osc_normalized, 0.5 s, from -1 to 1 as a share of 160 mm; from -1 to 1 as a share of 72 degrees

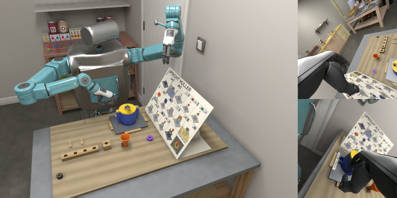R 357 -25 121, 0 3 -100, 28 96 3, 14, tips 17 26 106, 18 67 108, 6 44 74. L 520 262 450, 0 0 -100, -86 50 0, 68, tips 15 -5 124, 23 -88 126, 7 -88 125. Base. Camera 1429 -210 881, -77 32 -55, 38 93 1

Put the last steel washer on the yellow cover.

[-0.103, -0.510, -0.312, -0.012, -0.009, 0.423, 0.71, 0.000, 0.000, 0.000, 0.000, 0.000, 0.000, 0.000, 0.000, 0.000, 0.000, 0.000, 0.000, 0.000, 0.000, 0.000, -0.42, 0.000, 0.000, 0.000, 0.000, 0.000, 0.000, 0.000, 0.000, 0.000, 0.000, 0.000, 0.000]
